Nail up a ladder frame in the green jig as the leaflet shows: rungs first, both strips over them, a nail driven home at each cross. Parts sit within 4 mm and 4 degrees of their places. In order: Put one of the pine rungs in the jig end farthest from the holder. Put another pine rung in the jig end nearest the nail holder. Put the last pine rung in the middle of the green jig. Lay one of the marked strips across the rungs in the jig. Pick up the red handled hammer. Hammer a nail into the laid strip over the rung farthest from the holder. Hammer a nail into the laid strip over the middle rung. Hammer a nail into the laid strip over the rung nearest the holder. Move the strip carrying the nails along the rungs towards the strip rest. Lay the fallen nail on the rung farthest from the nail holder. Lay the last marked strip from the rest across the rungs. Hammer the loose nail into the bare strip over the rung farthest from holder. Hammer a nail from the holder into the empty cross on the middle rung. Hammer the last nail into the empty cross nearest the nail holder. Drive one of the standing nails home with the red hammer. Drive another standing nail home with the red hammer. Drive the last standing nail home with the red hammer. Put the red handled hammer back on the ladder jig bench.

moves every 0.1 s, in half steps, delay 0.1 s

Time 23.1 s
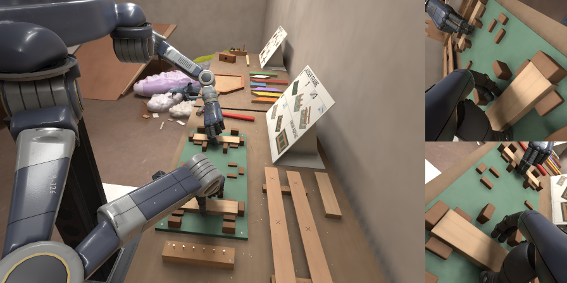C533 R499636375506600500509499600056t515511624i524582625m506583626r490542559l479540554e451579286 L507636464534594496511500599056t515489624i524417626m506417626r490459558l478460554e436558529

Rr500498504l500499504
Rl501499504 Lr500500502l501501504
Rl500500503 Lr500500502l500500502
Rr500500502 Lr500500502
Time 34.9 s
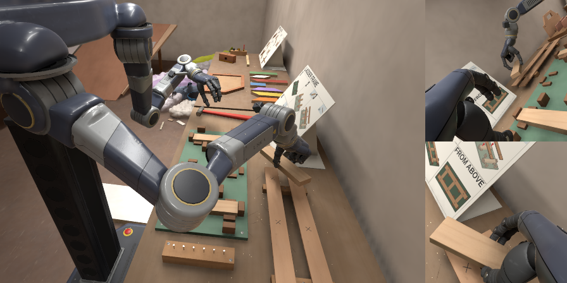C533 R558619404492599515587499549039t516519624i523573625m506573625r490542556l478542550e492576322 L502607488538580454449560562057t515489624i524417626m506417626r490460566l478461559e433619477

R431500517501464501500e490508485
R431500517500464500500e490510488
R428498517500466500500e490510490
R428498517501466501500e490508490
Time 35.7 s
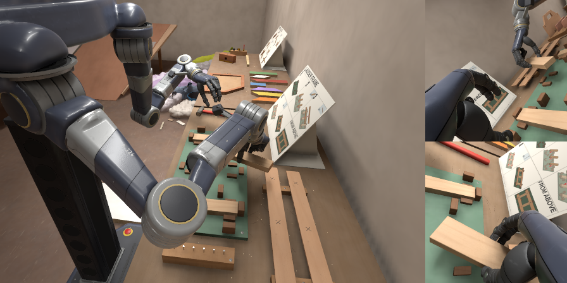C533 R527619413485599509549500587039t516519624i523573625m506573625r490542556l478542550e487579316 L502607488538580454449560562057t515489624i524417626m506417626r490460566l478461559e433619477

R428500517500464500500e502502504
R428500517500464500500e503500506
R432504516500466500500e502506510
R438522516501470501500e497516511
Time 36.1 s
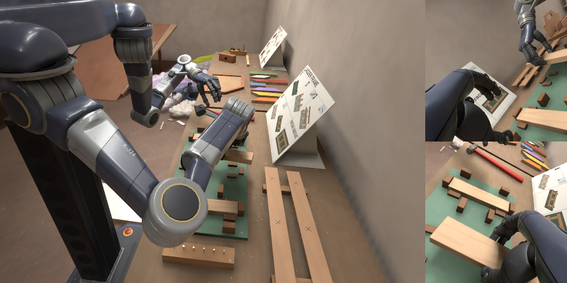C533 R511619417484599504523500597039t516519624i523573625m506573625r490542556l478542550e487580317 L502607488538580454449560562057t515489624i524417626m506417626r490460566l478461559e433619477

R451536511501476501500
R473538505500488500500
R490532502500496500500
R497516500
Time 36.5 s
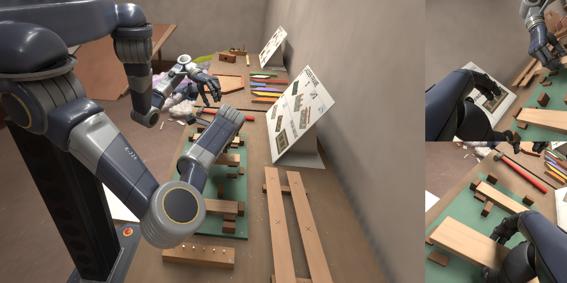C533 R503627419483599502509500600039t516519624i523573625m506573625r490542556l478542550e486584319 L502607488538580454449560562057t515489624i524417626m506417626r490460566l478461559e433619477

R499504499
hold
hold
R500508500500500503500
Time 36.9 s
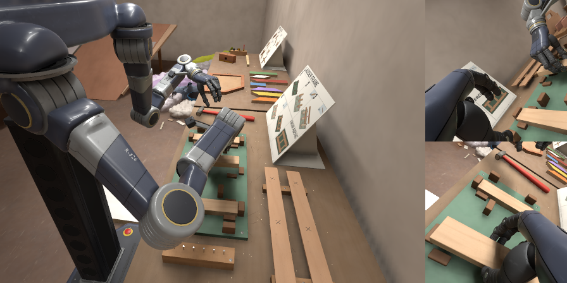C533 R503628419483599502509500600039t516519624i523573625m506573625r490542556l478542550e485585320 L502607488538580454449560562057t515489624i524417626m506417626r490460566l478461559e433619477

R501520501502500504500
R501526501
R500524500501500501500
R497522500
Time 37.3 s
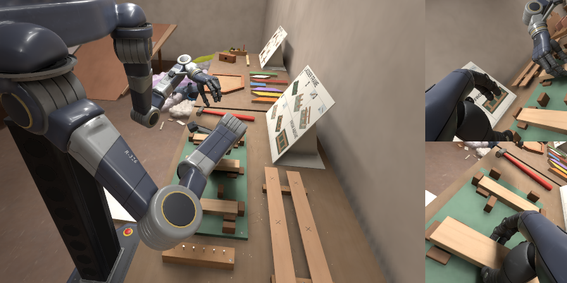C533 R504633420481598502509499600039t516519624i523573625m506573625r490542556l478542550e484587321 L502607488538580454449560562057t515489624i524417626m506417626r490460566l478461559e433619477

R499520499
R499512499
hold
hold
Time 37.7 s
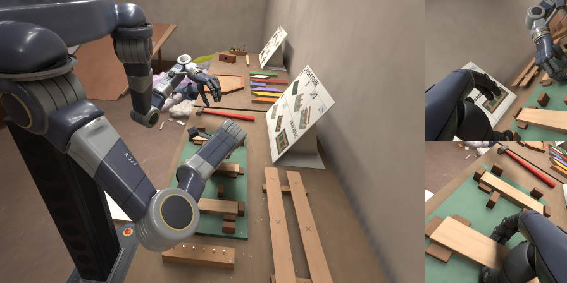C533 R504637420480598503509499600039t516519624i523573625m506573625r490542556l478542550e483590321 L502607488538580454449560562057t515489624i524417626m506417626r490460566l478461559e433619477

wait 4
Rt500512499m500495499r500501500
R499498499
hold
hold
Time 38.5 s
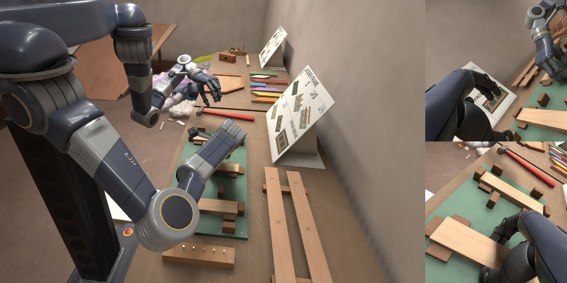C533 R504637420480598503509499600040t515519625i523573625m506573626r490543556l478542550e483590321 L502607488538580454449560562057t515489624i524417626m506417626r490460566l478461559e433619477

Rt500509498i500495499m500496499
Rt500503500i500498500m500499500
Rt500499500i500501500m500501500
R499498499t500498500i500502500m500502500
Rt500497500i500503500m500503500
Rt500496500i500504500m500504500
Rt500494500i500507500m500508500r500498504l500498504
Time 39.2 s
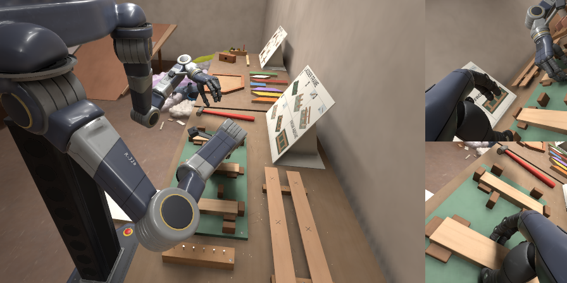C533 R504636420480598503509499600045t515516625i524575626m506576626r490543556l478542550e483590321 L502607488538580454449560562057t515489624i524417626m506417626r490460566l478461559e433619477

Ri500506500r500499504l500499503
Rr500498507l501498505
Rt500500499l501499503
Rr500499505
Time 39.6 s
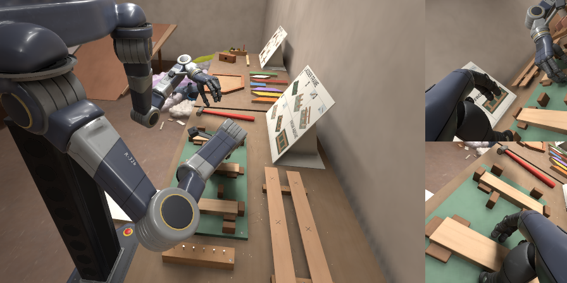C533 R504636420480598503509499600057t515510625i524582626m506583626r490541561l478540554e483590321 L502607488538580454449560562057t515489624i524417626m506417626r490460566l478461559e433619477

Rr500500502l500500502
Rm500500499r500500502
Rl500500502
Rl500500502
R499494499
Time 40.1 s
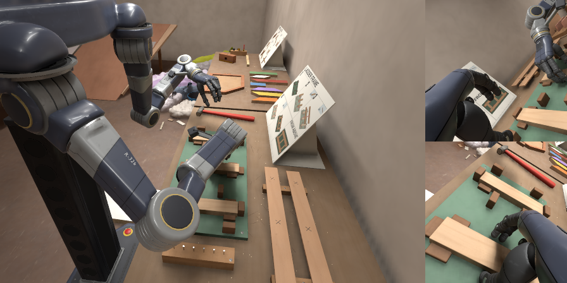C533 R504636420480598503509499600057t515511624i524582626m506583625r490540566l478539558e483590321 L502607488538580454449560562057t515489624i524417626m506417626r490460566l478461559e433619477

R499472499e511482497
R499446499e517470494
R500426497500502500500e520466494
R503420491500506500500e518466493
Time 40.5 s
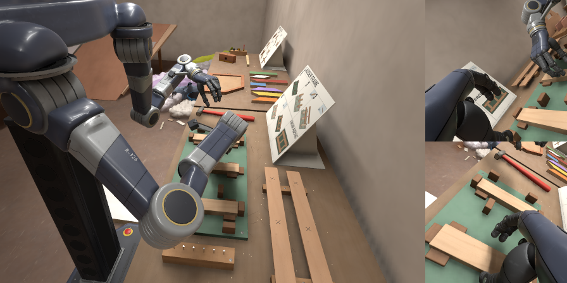C533 R504628420480598503509499600057t515511624i524582626m506583625r490540566l478539559e485586320 L502607488538580454449560562057t515489624i524417626m506417626r490460566l478461559e434619477

R521440475499516499500
R536468460499526499500
R544490451497534500500
R550500448497536497500
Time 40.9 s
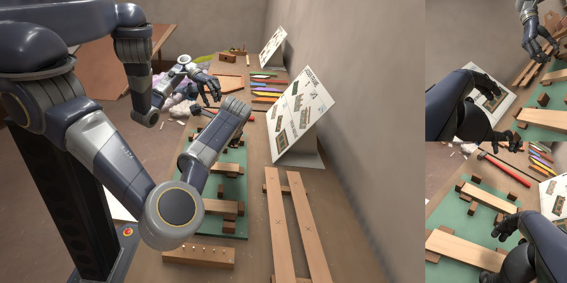C533 R510618414482598505524500597057t515511624i524582626m506583625r490540566l478539559e486581316 L502607488538580454449560562057t515489624i524417626m506417626r490460566l478461559e433619477

R550506448497536497500e478496465
R547508448497536497500
R547506448497536497500
R547506451497534497500
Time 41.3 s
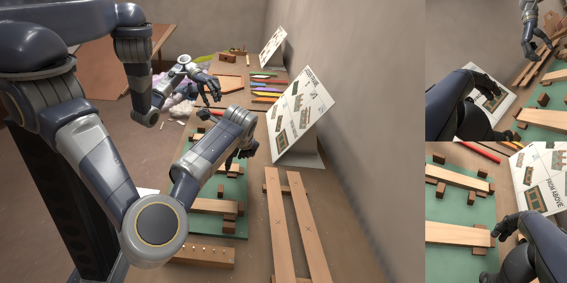C533 R521619402485599507550501587057t515511624i524582626m506583625r490540566l478539559e481580308 L502607488538580454449560562057t515489624i524417626m506417626r490460566l478461559e434618477

R547506451497534497500
R548506449497536497500
R548504449497536497500e490496485
R547504451497536497500e493494487
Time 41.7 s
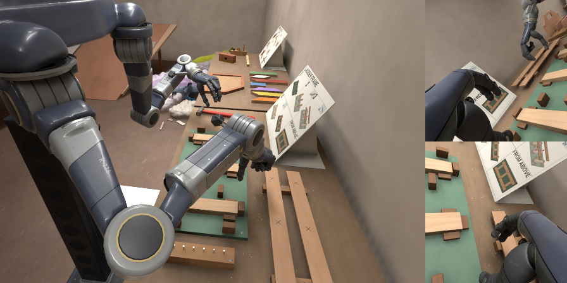C533 R532620391489599509572502570057t515511624i524582626m506583625r490540566l478539559e476581304 L502607488538580454449560562057t515489624i524417626m506417626r490460566l478461559e433619477

R546506449497536497500e493496490
R547506451497536497500
R548506449497536497500
R548506449497534497500
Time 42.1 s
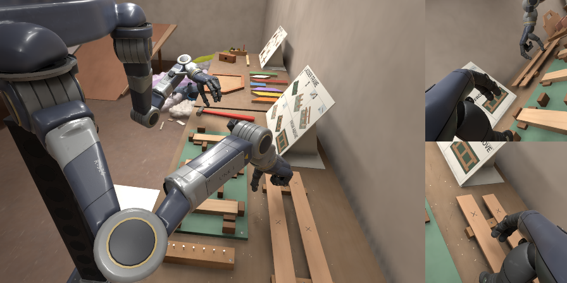C533 R543622380493599510588502547057t515511624i524582626m506583625r490540566l478539559e475581302 L502607488538580454449560562057t515489624i524417626m506417626r490460566l478461559e433619477

R547506451497534497500
R547506451497536497500
R547504451497536497500
R547504451497536497500e511492505
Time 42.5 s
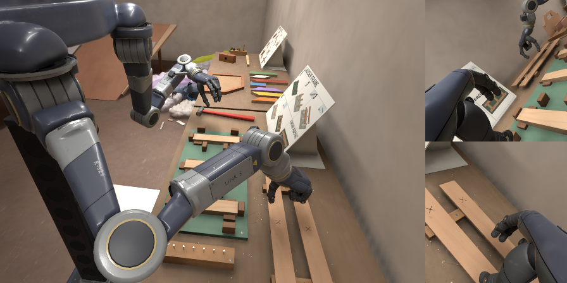C533 R554623369497600509598501522057t515511624i524582626m506583625r490540566l478539559e474581302 L502607488538580454449560562057t515489624i524417626m506417626r490460566l478461559e433619477

R544506454496534499500
R541506457496532499500
R532504467497524497500
R519500477498516496500
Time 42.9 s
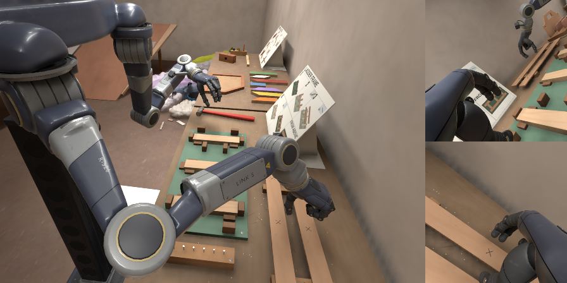C533 R564625359499600507600501496057t515511624i524582626m506583625r490540566l478539559e477580304 L502607488538580454449560562057t515489624i524417626m506417626r490460566l478461559e433619477

R508498488499508499500
R501500496
hold
hold
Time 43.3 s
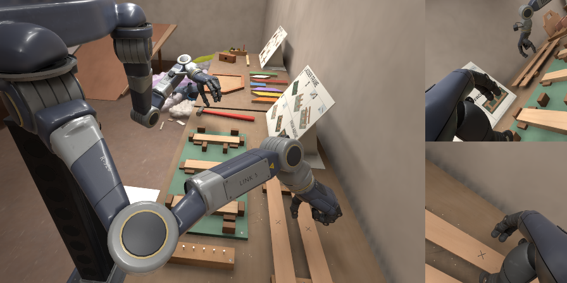C533 R566625356500600507600500491057t515511624i524582626m506583625r490540566l478539559e478580305 L502607488538580454449560562057t515489624i524417626m506417626r490460566l478461559e433619477

hold
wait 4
R504520501
R510540501501500499500
R510546501
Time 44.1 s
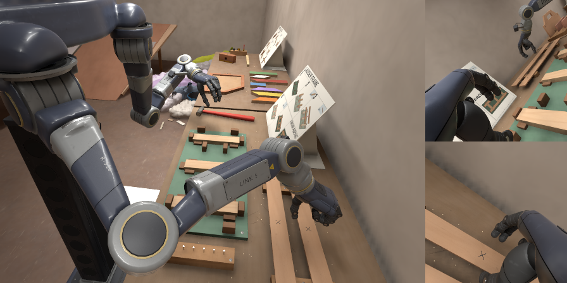C533 R567627356501600507600500491057t515511624i524582626m506583625r490540566l478539559e478581305 L502607488538580454449560562057t515489624i524417626m506417626r490460566l478461559e433619477

R507542498e502510510
R503532500
R500522500
R497510500
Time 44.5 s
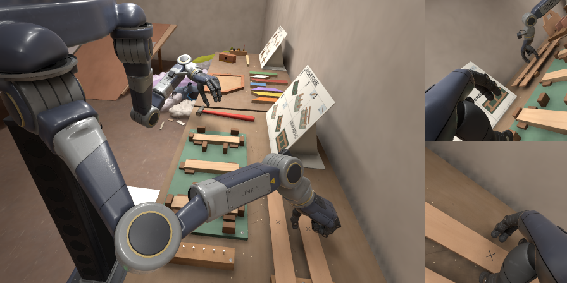C533 R569636357501600507600500492057t515511624i524582626m506583625r490540566l478539559e478584308 L502607488538580454449560562057t515489624i524417626m506417626r490460566l478461559e433619477

hold
R499498499
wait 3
Rt500505501i500495500m500495501
hold
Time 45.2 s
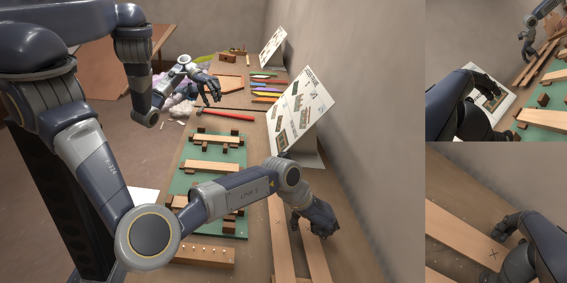C533 R569638357501600507600500492057t515511624i524582626m506583625r490540566l478539559e478585308 L502607488538580454449560562057t515489624i524417626m506417626r490460566l478461559e433619477

Rt500505500i500495500m500495500
Rt500504500i500495500m500494500
Rt500504500i500495500m500494500
Rt500504500i500494500m500495500
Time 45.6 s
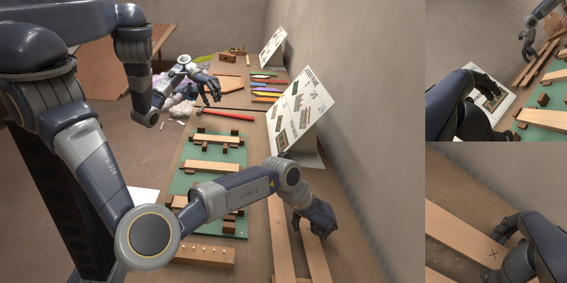C533 R569638357501600507600500492044t515517625i524575626m506576626r490540566l478539559e478584308 L502607488538580454449560562057t515489624i524417626m506417626r490460566l478461559e433619477

Rt500502499i500498499m500499499
Rt500508499i500497499m500497499r500500498l501500499
Rt501514498i499495499m500495498r500500497l501500497
Rt501515497i499494499m500494498
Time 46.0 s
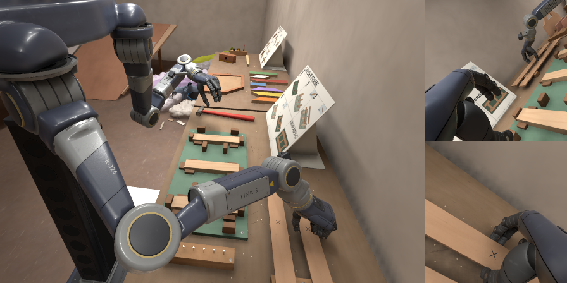C533 R569638357501600507600500492042t515518624i524574625m506574625r490540565l479539559e478584308 L502607488538580454449560562057t515489624i524417626m506417626r490460566l478461559e433619477

Rt501515497i499492499m500492498r500500497l501500497
Rr500500497
Rr500500497l500500498
Rr500500497l500500498
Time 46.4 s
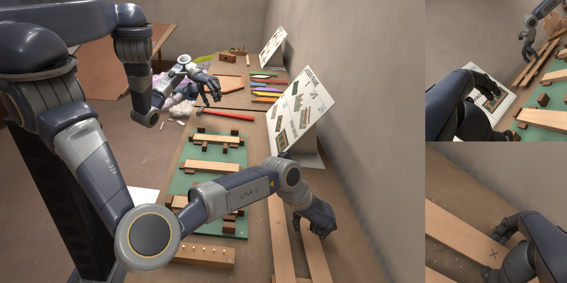C533 R569638357501600507600500492040t515519624i524574625m507574625r491540561l479539555e478585308 L502607488538580454449560562057t515489624i524417626m506417626r490460566l478461559e433619477

hold
R499486499r500501497l500501498
R499460499
R497440500
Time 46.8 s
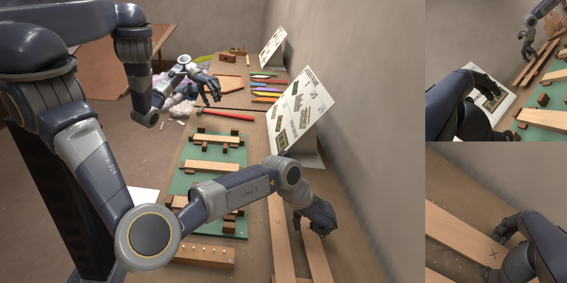C533 R569636357501600507600500491040t515519624i524574625m507574625r491540558l479540553e478584308 L502607488538580454449560562057t515489624i524417626m506417626r490460566l478461559e433619477

R494432500r499501499l500501499
R482436502e505472486
R458448507500502503500e495478479
R438464513r500502499l500501499
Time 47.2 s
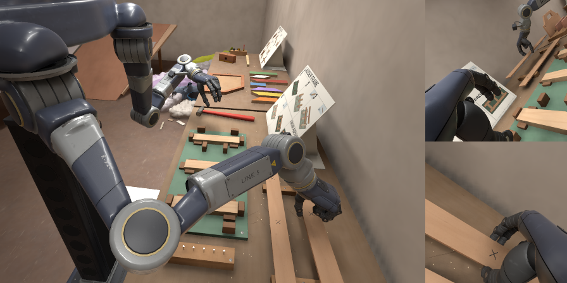C533 R566622357501600507600500491040t515519624i524574625m507574625r490541557l478541552e479579305 L502607488538580454449560562057t515489624i524417626m506417626r490460566l478461559e433619477

R424482516
R414494518
R413496519e466518481
R416498522e471514484
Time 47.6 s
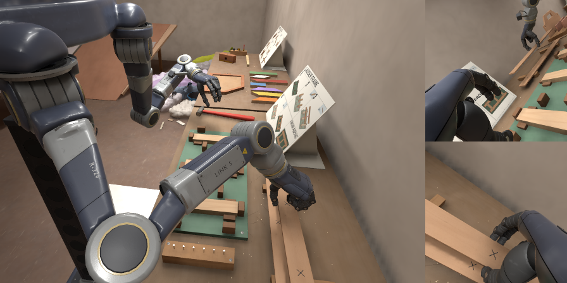C533 R549618361501600507600500490040t515519624i524574625m507574625r490543556l478542551e473581300 L502607488538580454449560562057t515489624i524417626m506417626r490460566l478461559e433619477

R416500525e476516491
R417500532e484516499
R422500541e495516509
R428502550e506518520
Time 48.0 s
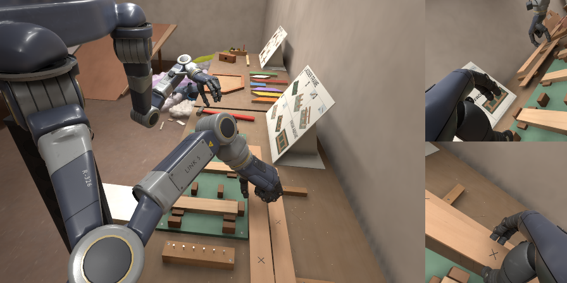C533 R531618367501600507600500490040t515519624i524574625m507574625r490543556l478542551e467585298 L502607488538580454449560562057t515489624i524417626m506417626r490460566l478461559e433619477

R432502557500500500500e519518529
R438502562e528516538
R443504565e534516549
R445504566e537516557
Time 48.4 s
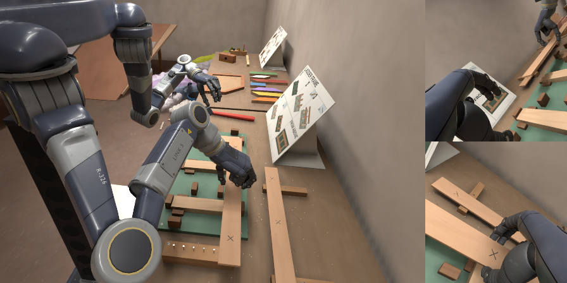C533 R517619380501600507600500490040t515519624i524574625m507574625r490543556l478542551e470589304 L502607488538580454449560562057t515489624i524417626m506417626r490460566l478461559e434619477

R444506568e537516563
R445504566e534516569
R445504566e531516574
R445504566e527514579
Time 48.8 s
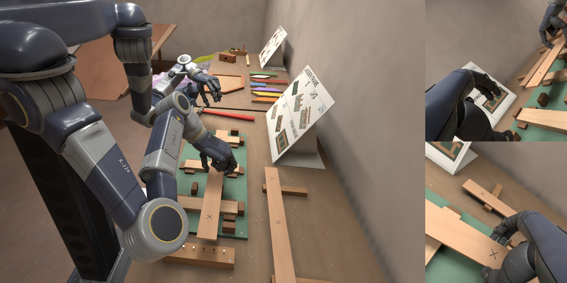C533 R505620396501600507600500490040t515519624i524574625m507574625r490543556l478542551e479592318 L502607488538580454449560562057t515489624i524417626m506417626r490460566l478461559e434619477

R445504566e522514582
R445504566e518512586
R442506566e512510586
R448512561
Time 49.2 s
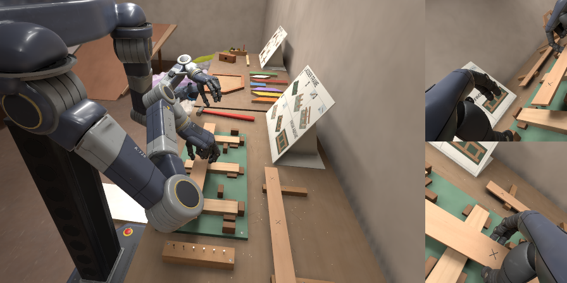C533 R494621411501600507600500490040t515519624i524574625m507574625r490543556l478542551e484595336 L502607488538580454449560562057t515489624i524417626m506417626r490460566l478461559e434619477

R456524552
R470532535501500501500
R485536516
R494530503
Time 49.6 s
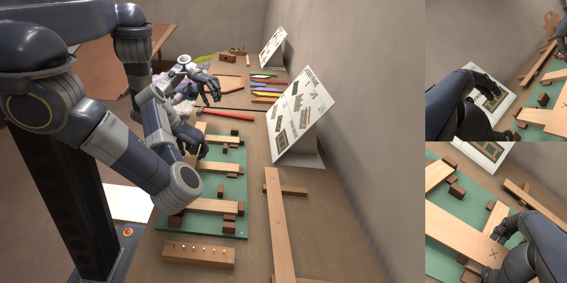C533 R486627421500600507600500490040t515519624i524574625m507574625r490543556l478542551e483598350 L502607488538580454449560562057t515489624i524417626m506417626r490460566l478461559e434619477

hold
hold
hold
R496508499501500499500
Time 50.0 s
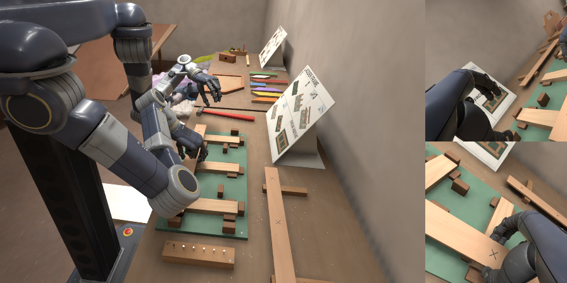C533 R486630421500600507600501490040t515519624i524574625m507574625r490543556l478542551e482600349 L502607488538580454449560562057t515489624i524417626m506417626r490460566l478461559e434619477

R496516499
R497516497500498497500e501500493
R500512497e503498494
Re500500497
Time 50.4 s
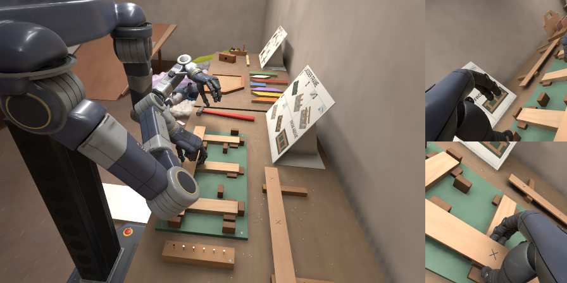C533 R485633421502600508600499491040t515519624i524574625m507574625r490543556l478542551e481600348 L502607488538580454449560562057t515489624i524417626m506417626r490460566l478461559e434619477

hold
hold
Rt501508499i500496499m500497499
Rt499500500i500499500m500499500
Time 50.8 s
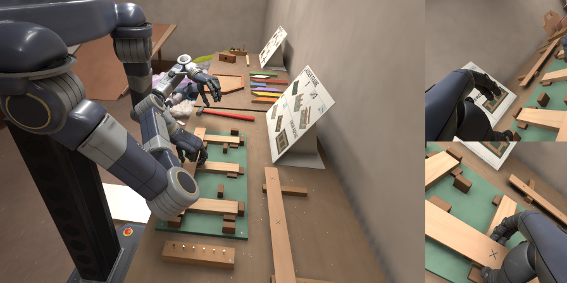C533 R485633421502600508600499491040t515518624i524573625m507573625r490543556l478542551e481600348 L502607488538580454449560562057t515489624i524417626m506417626r490460566l478461559e434619477

Rt500499500i500502500m500502500
Rt500498500i500503500m500503500
Rt500497500i500504500m500505500
Rt500495500i500507500m500508501r500499502l500499501
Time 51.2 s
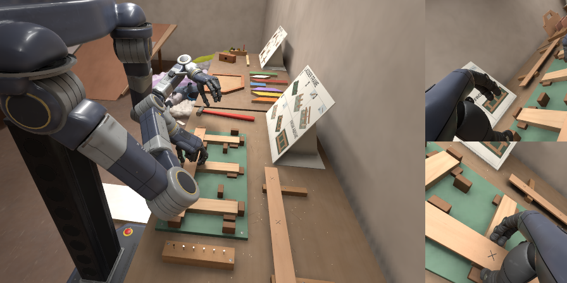C533 R485633421502600507600499491045t515515624i524576625m507575624r490543556l478542551e481600348 L502607488538580454449560562057t515489624i524417626m506417626r490460566l478461559e434619477

R499500499t500496500m500509501r500497503l501497503
Rm500508501r500499505l500499504
Rm500507501r500499503l500499503
Rr500500502l501499505
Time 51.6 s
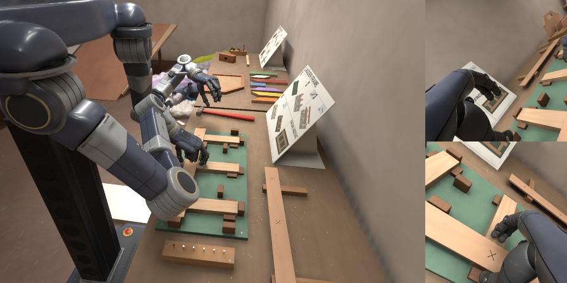C533 R485633421502600508600499491056t515511624i524582625m507582625r490541560l478540554e481600348 L502607488538580454449560562057t515489624i524417626m506417626r490460566l478461559e434619477

Rm499504501r500500502
Rr500500502l501500504
Rr500500502l500500502
Rr500500502
Rm500502501r500500502
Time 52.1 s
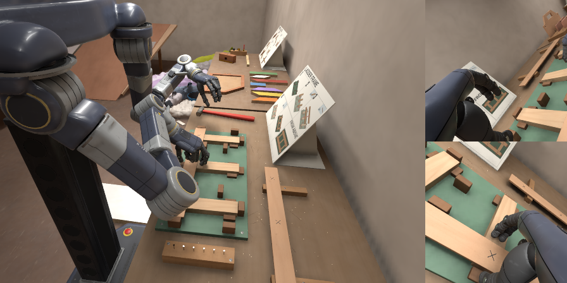C533 R485633422502600508600499491057t515511624i524582625m506584625r490541563l479539559e481600348 L502607488538580454449560562057t515489624i524417626m506417626r490460566l478461559e434619477

R499486499r500500502 L503492503500496500500
R499460499 L512480508500486500500e511502497
R499442499m500498500r500499501e520478519 L517470511500478500500e514502494
R500436500e554436524 L520468511500476500500
